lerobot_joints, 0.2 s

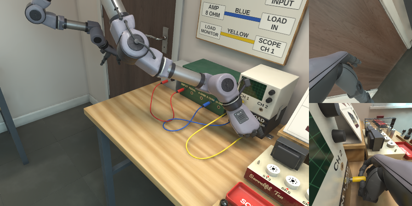R joints 6 38 56 10 -38 106, 455 -694 33, 55 12 -83, -7 -98 -19, 0, tips 10 37 107, 22 57 110, 5 45 63, -12 43 56, -28 40 51. L joints -43 5 120 157 49 -166, 192 244 -26, -12 32 -94, -99 -11 9, 96, tips 15 12 123, 26 -105 124, 5 -106 125, -16 -106 122, -40 -102 103. Torso joints 597. Base. Camera -149 -1100 542, 38 75 -54, 90 -43 3
{"right_j1.pos": 6.1, "right_j2.pos": 38.2, "right_j3.pos": 56.3, "right_j4.pos": 10.5, "right_j5.pos": -38.4, "right_j6.pos": 105.6, "right_grip.pos": 0, "right_thumb_x.pos": 10.3, "right_thumb_y.pos": 37.2, "right_thumb_z.pos": 106.6, "right_index_x.pos": 21.7, "right_index_y.pos": 56.6, "right_index_z.pos": 109.6, "right_middle_x.pos": 5.0, "right_middle_y.pos": 44.6, "right_middle_z.pos": 62.8, "right_ring_x.pos": -11.8, "right_ring_y.pos": 43.0, "right_ring_z.pos": 56.0, "right_little_x.pos": -27.8, "right_little_y.pos": 40.5, "right_little_z.pos": 50.9, "left_j1.pos": -43.1, "left_j2.pos": 4.9, "left_j3.pos": 120.2, "left_j4.pos": 156.9, "left_j5.pos": 49.1, "left_j6.pos": -165.9, "left_grip.pos": 100, "left_thumb_x.pos": 15.0, "left_thumb_y.pos": 12.0, "left_thumb_z.pos": 123.1, "left_index_x.pos": 25.9, "left_index_y.pos": -105.4, "left_index_z.pos": 124.4, "left_middle_x.pos": 5.0, "left_middle_y.pos": -106.2, "left_middle_z.pos": 125.3, "left_ring_x.pos": -16.1, "left_ring_y.pos": -106.3, "left_ring_z.pos": 121.7, "left_little_x.pos": -39.7, "left_little_y.pos": -102.0, "left_little_z.pos": 103.2, "t1.pos": 597.4, "forward.pos": 0.0, "left.pos": 0.0, "turn_left.pos": 0.0}

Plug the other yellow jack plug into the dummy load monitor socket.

{"right_j1.pos": 8.2, "right_j2.pos": 37.1, "right_j3.pos": 55.5, "right_j4.pos": 9.2, "right_j5.pos": -37.8, "right_j6.pos": 106.2, "right_grip.pos": 0, "right_thumb_x.pos": 19.8, "right_thumb_y.pos": 62.0, "right_thumb_z.pos": 89.9, "right_index_x.pos": 19.7, "right_index_y.pos": 30.8, "right_index_z.pos": 88.7, "right_middle_x.pos": 5.0, "right_middle_y.pos": 44.6, "right_middle_z.pos": 62.7, "right_ring_x.pos": -11.8, "right_ring_y.pos": 42.9, "right_ring_z.pos": 55.7, "right_little_x.pos": -27.6, "right_little_y.pos": 40.5, "right_little_z.pos": 50.9, "left_j1.pos": -42.6, "left_j2.pos": 5.1, "left_j3.pos": 120.1, "left_j4.pos": 157.1, "left_j5.pos": 49.4, "left_j6.pos": -165.9, "left_grip.pos": 100, "left_thumb_x.pos": 15.0, "left_thumb_y.pos": 12.0, "left_thumb_z.pos": 123.1, "left_index_x.pos": 25.9, "left_index_y.pos": -105.4, "left_index_z.pos": 124.4, "left_middle_x.pos": 5.0, "left_middle_y.pos": -106.2, "left_middle_z.pos": 125.3, "left_ring_x.pos": -16.1, "left_ring_y.pos": -106.3, "left_ring_z.pos": 121.7, "left_little_x.pos": -39.7, "left_little_y.pos": -102.0, "left_little_z.pos": 103.2, "t1.pos": 597.6, "forward.pos": 0.0, "left.pos": 0.0, "turn_left.pos": 0.0}
